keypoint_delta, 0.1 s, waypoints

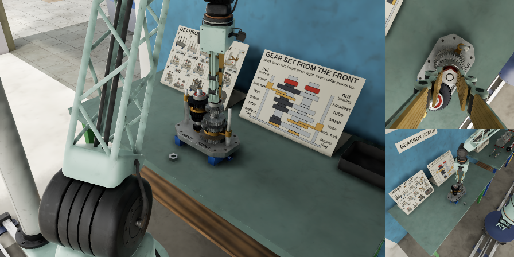R 78 553 1055, 0 100 0, -33 0 -94, 29. Camera 798, 0 55 83, 100 0 0

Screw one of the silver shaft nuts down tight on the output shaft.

R500499500504500490496501515
